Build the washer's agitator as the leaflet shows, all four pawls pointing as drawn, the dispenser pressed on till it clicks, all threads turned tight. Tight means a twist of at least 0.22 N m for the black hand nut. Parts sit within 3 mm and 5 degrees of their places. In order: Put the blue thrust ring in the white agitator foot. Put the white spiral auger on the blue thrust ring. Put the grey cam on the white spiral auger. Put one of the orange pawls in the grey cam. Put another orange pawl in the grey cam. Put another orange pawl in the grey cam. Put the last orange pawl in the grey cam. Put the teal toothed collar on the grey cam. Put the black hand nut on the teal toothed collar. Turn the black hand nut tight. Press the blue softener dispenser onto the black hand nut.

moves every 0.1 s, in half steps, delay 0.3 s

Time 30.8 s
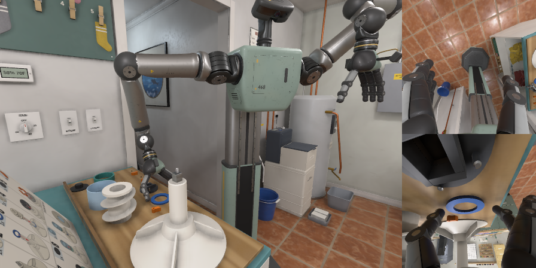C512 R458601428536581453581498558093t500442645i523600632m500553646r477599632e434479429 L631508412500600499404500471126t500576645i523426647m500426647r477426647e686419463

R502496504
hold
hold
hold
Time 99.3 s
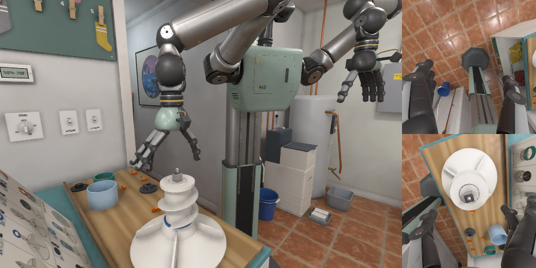C512 R480548375500600500414500450120t500430645i523602630m500568647r477603629e544441386 L632508413500600499404499471126t500576645i523426647m500426647r477426647e686419463

R465534562500566500500t500506500m500489500
R466532564500566500500t500506500m500489500
R466534564500566500500t500506500m500489500
R465534562500566500500t500507500m500489500
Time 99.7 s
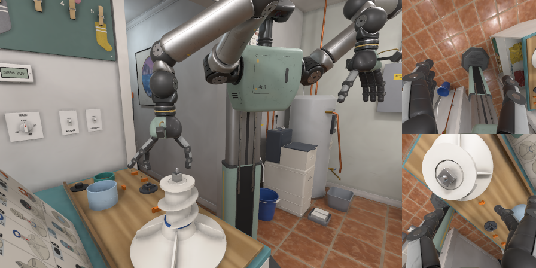C512 R473556387500600500400500497097t500441645i523602629m500555647r477603629e536443382 L632508412500600499404499471126t500576645i523426647m500426647r477426647e686419463

R465534560501564502500t500508500m500489500
R465534560501564502500t500509500m500489500e432520492
R467532561500564500500t500509500m500495500
R468534563498566501500t500509500m500496500
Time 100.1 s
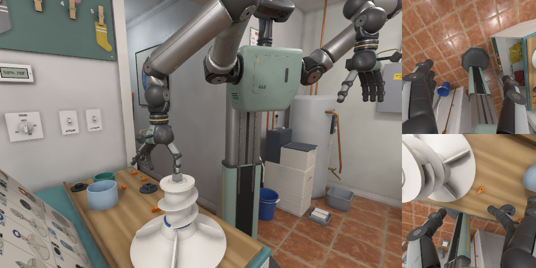C512 R465563400501600500411501546077t500447646i523602629m500542647r477603629e521447378 L632508413500600499404499471126t500576645i523426647m500426647r477426647e686419463

R466534564501566502500t500509500
R467532561500564500500t500508500
R467532561500564500500t500501499m500495499
R465534562501566502500t500509498i500497503m500483496r500497502
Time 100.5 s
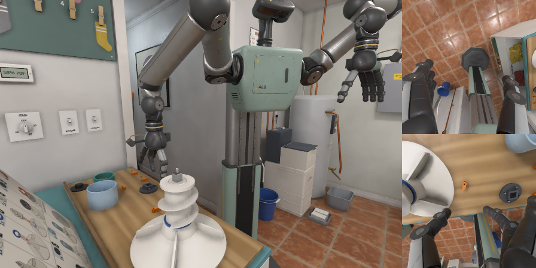C512 R458571413500600500443500582060t500457646i523602629m500534647r477603629e504453377 L632508413500600499404499471126t500576645i523426647m500426647r477426647e686419463

R467534561501566502500t500503500i500501500m500501500r500499500
R467532561498566501500t500503500m500505501r500501499
R466532564500566500500
R468532563500564500500
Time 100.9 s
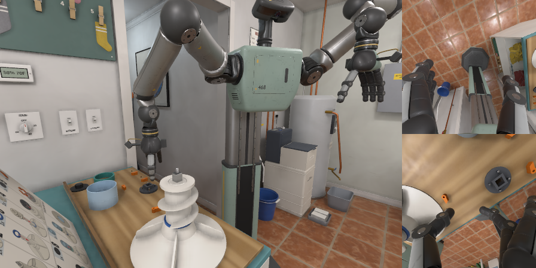C512 R451579426500600500490500599043t500464645i523602630m500525645r477601631e486460380 L632508413500600499404499471126t500576645i523426647m500426647r477426647e686419463

R470530558501562502500
R476526547501554502500m500501500
R483526533500538500500i500502498
R491534519500518500500
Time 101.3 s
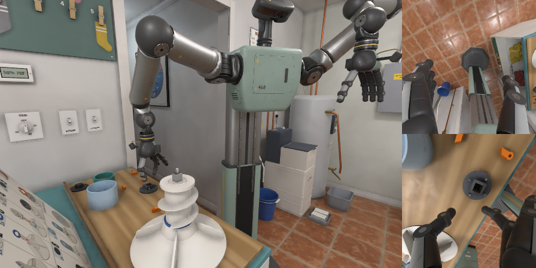C512 R444587439500600500538500592049t500465645i523601630m500532647r477603629e468466388 L632508413500600499404499471126t500576645i523426647m500426647r477426647e686419463

R498530510
R500514504
hold
hold
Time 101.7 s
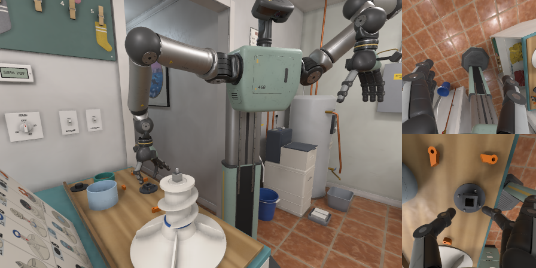C512 R440594445501600500559500581050t500465645i523601631m500533647r477603629e459470394 L632508413500600499404500471126t500576645i523426647m500426647r477426647e686419463

hold
hold
R500510506t500502500i500502498m500498500
R499522507t500501500
R498526505t500506499i500500499m500491498r500497502
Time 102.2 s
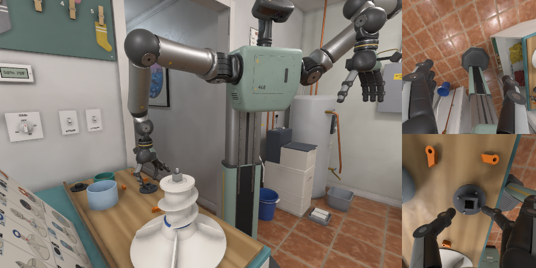C512 R440595445500600500559500581050t500465645i523601631m500533647r477603629e458471395 L632508413500600499404500471126t500576645i523426647m500426647r477426647e686419463

R499524503t500503500i500502498m500498500r500500501
R501514502t500505499i500502498m500494499r500499501
Rt500500501i500504496m500503501r500502499
hold
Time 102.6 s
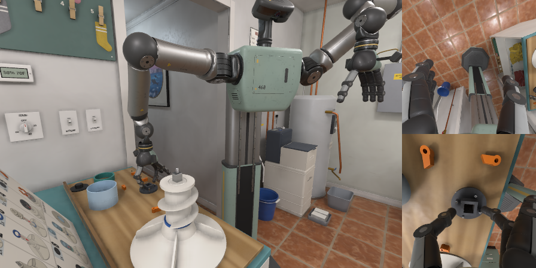C512 R440599446500600500558500581045t500467645i523600632m500530646r477602629e456473397 L632508413500600499404500471126t500576645i523426647m500426647r477426647e686419463

R502498504t500501501m500500501
Rt500505500m500495500
Rt500506500m500495500
Rt500506500i500504496m500495500
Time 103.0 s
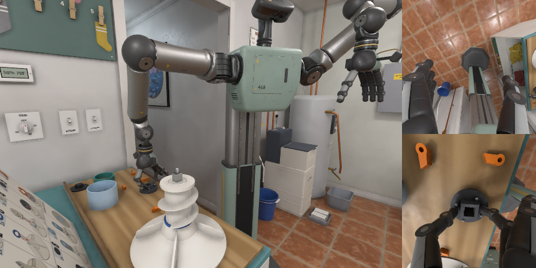C512 R440601446500600500558500581042t500469645i523599633m500529646r477603629e455474398 L632508413500600499404500471126t500576645i523426647m500426647r477426647e686419463

Rt500506500m500495500
Rt500506500m500499500
Rt500505498i500504497m500493498r500499501
Rt500509497i500501499m500485495r500496503
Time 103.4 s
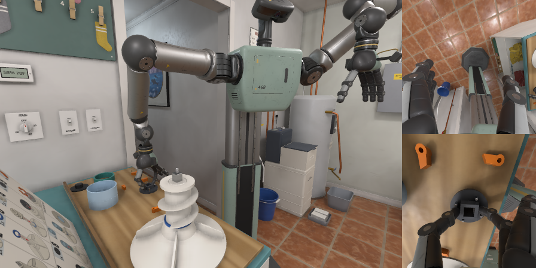C512 R440601446500600500558500581033t500474645i523598633m500525647r477603629e455474398 L632508413500600499404500471126t500576645i523426647m500426647r477426647e686419463

Rt500513495i500497503m500478492r500493506
Ri500494505r500494505
Rt500513496i500494505r500494505
Ri500494505r500494505
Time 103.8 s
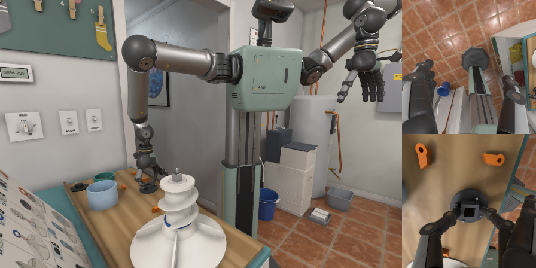C512 R440601446500600500558500581029t500476645i523599632m500523647r477600631e455474398 L632508413500600499404500471126t500576645i523426647m500426647r477426647e686419463

Ri500495504r500493505
hold
hold
hold
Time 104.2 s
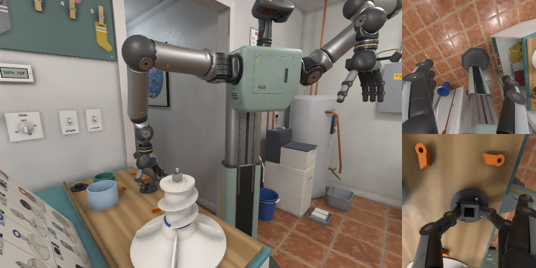C512 R440601446500600500558500581029t500477645i523592638m500523646r477593637e455474398 L632508413500600499404500471126t500576645i523426647m500426647r477426647e686419463

hold
R503498503i500500499
hold
hold
hold
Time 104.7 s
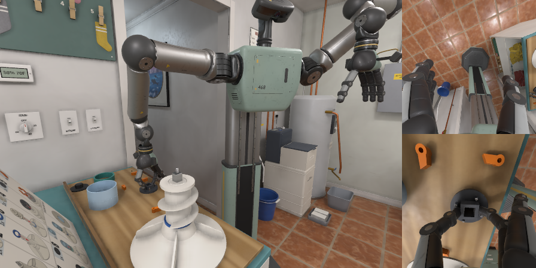C512 R440601446500600500558500581029t500477645i523588640m500523646r477586642e455474398 L632508413500600499404500471126t500576645i523426647m500426647r477426647e686419463

R503480501
R503464501498498501500
R508460494498494501500
R515462485500488500500
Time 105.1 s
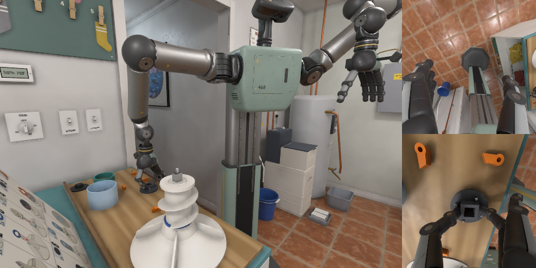C512 R440600446500600500558500581029t500477645i523584643m500523646r477586642e455474398 L632508413500600499404500471126t500576645i523426647m500426647r477426647e686419463

R533458469500476500500
R547452452500464500500e571460453
R553448441500456500500
R558446437500454500500
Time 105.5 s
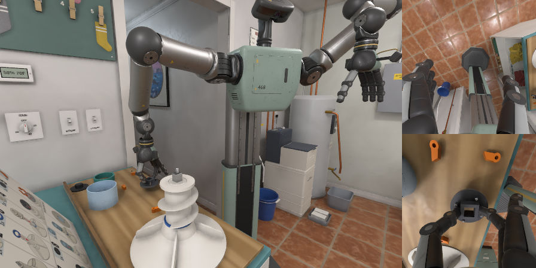C512 R442592443500600500552500585029t500477645i523584643m500523646r477586642e460470393 L632508413500600499404500471126t500576645i523426647m500426647r477426647e686419463

R559446438500454500500
R559444438500454500500
R557444439499454498500
R559446438499454498500
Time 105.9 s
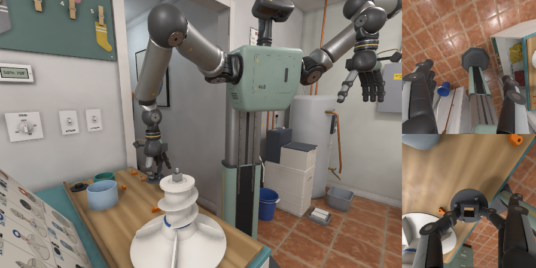C512 R454581430500600500522500597029t500477645i523584643m500523646r477586642e478461383 L632508412500600499404500471126t500576645i523426647m500426647r477426647e686419463

R558444437500454500500
R558444437500454500500e620440517
R558444437500452500500
R558444437500452500500
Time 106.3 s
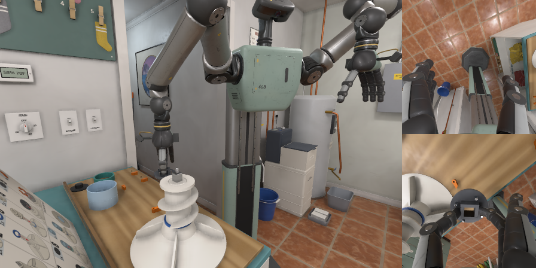C512 R466569416500600500487500599029t500477645i523584643m500523646r477586642e503450378 L632508413500600499404500471126t500576645i523426647m500426647r477426647e686419463

R556444437500454500500
R556444437499454498500
R556444437499454498500
R554446438500456500500e574470551
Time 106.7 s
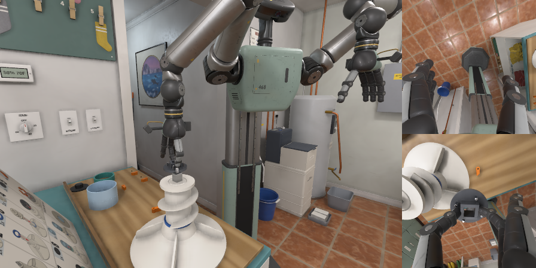C512 R478557401499600500453500589029t500477645i523584643m500523646r477586642e529438383 L632508413500600499404500471126t500576645i523426647m500426647r477426647e686419463

R544456449500462500500e552478541
R529470460499472498500e528488525
R505486465499486498500e502498504
R486496467e485502489
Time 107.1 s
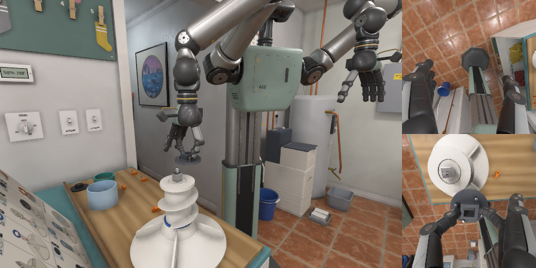C512 R490546387499600500427500568029t500477645i523584643m500523646r477586642e548430394 L632508413500600499404500471126t500576645i523426647m500426647r477426647e686419463

R483502481
R492502497500500500500
R499498503
hold
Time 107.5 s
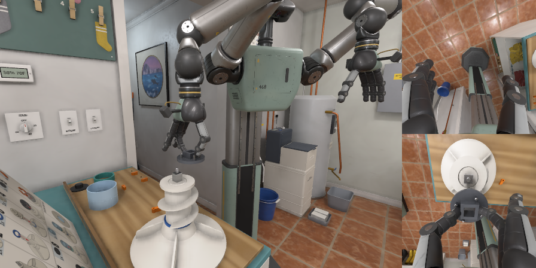C512 R491543380500600500421500561029t500477645i523584643m500523646r477586642e551429396 L632508413500600499404499471126t500576645i523426647m500426647r477426647e686419463

hold
hold
hold
hold
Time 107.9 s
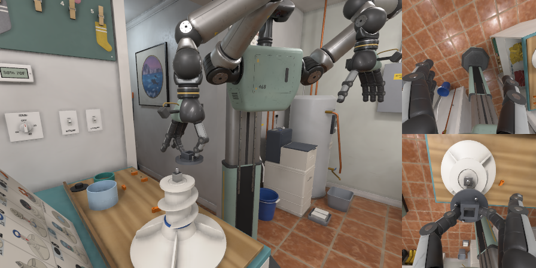C512 R490543379500600500421500561029t500477645i523584643m500523646r477586642e550429396 L632508413500600499404499471126t500576645i523426647m500426647r477426647e686419463

hold
hold
hold
hold
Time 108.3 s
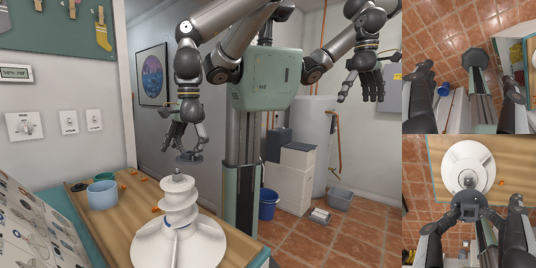C512 R490543379500600500421500561029t500477645i523584643m500523646r477586642e550429396 L632508413500600499404499471126t500576645i523426647m500426647r477426647e686419463

hold
R497500503
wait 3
R489498489
R478498474
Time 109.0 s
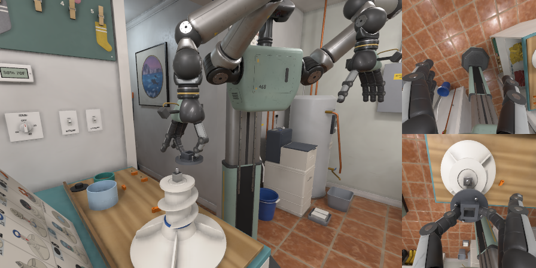C512 R490543380500600500421500561029t500477645i523584643m500523646r477586642e550429395 L632508413500600499404499471126t500576645i523426647m500426647r477426647e686419463

R470500465
R467502464500498500500
R473506472
R484510483
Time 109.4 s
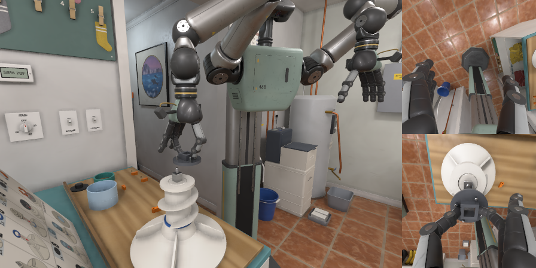C512 R488543377500600500421500561029t500477645i523584643m500523646r477586642e548430394 L632508413500600499404499471126t500576645i523426647m500426647r477426647e686419463

R495516493
R499520503
R500518504
R501514502
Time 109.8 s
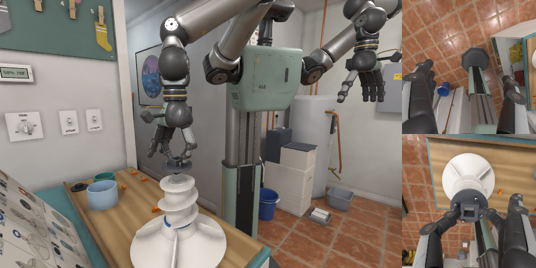C512 R482545370500600500420500560029t500477645i523584643m500523646r477586642e542432390 L632508412500600499404500471126t500576645i523426647m500426647r477426647e686419463

R501516502
R499520503
R499524503e490512491
R501522502
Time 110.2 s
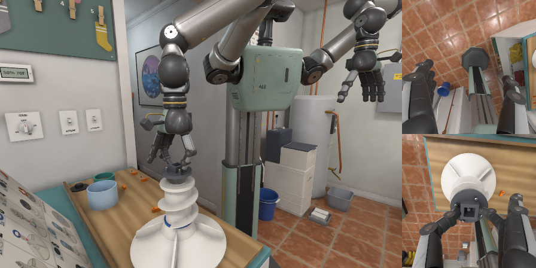C512 R482549370500600500420500560029t500477645i523584643m500523646r477587642e541435388 L632508413500600499404499471126t500576645i523426647m500426647r477426647e686419463

R501512502
hold
R500502504
hold
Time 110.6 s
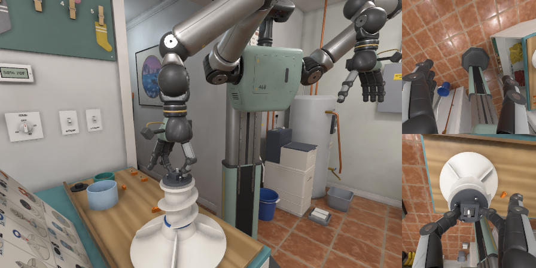C512 R482554370500600500420500560029t500477645i523584643m500523646r477587642e540437386 L632508413500600499404500471126t500576645i523426647m500426647r477426647e686419463

hold
Rt500506498i500503499m500489497r500501499
Rt500499500i500501500m500499500r500501500
Rm500501500
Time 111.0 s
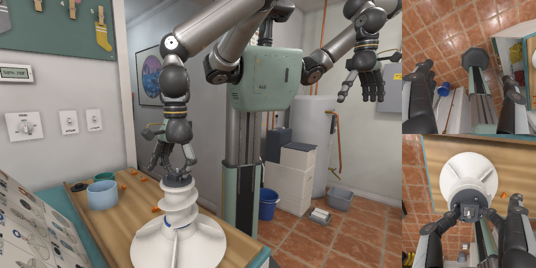C512 R482554370499600500420500560028t500477645i523584643m500523646r477587642e540437386 L632508413500600499404499471126t500576645i523426647m500426647r477426647e686419463

Ri500498501r500501499
Rt500499500i500499500m500501500
Rt500498500i500501499m500501500r500501499
Rt500495500i500501499m500503500r500503498
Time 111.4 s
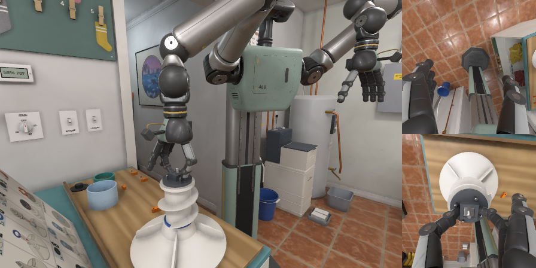C512 R482555370500600500420500560031t500475645i523585643m500524646r477586642e540437386 L632508413500600499404499471126t500576645i523426647m500426647r477426647e686419463

Rt500495500i500501500m500503500
Rt500495500m500503500
Rt500495500m500503500
R501500502i500502499r500501500
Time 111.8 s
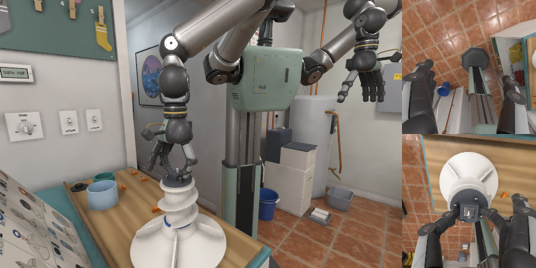C512 R482555370500600500420500560035t500473645i523584642m500526646r477588640e540437386 L632508413500600499404499471126t500576645i523426647m500426647r477426647e686419463

hold
R501494502t500500501i500517487m500499500r500513490
R499484503t500506499i500515489m500491498r500510492
R499468503t500511498i500508494m500483496r500505496
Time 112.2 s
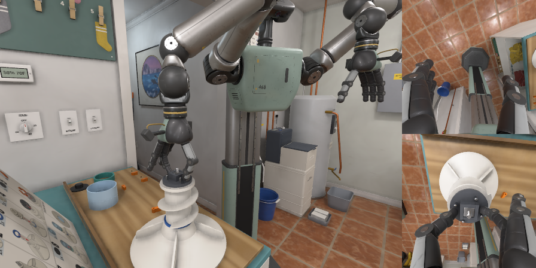C512 R482555370500600500420500560041t500469644i523586642m500528646r477590639e540438386 L632508413500600499404499471126t500576645i523426647m500426647r477426647e686419463

R499450503t500513497i500498502m500482495r500497503
R492448516502510499500t500508498i500493505m500490498r500494505
R481460536503530497500t500508499i500494505m500493499r500494505
R466478558503546497500t500496502i500507494m500511504r500504497
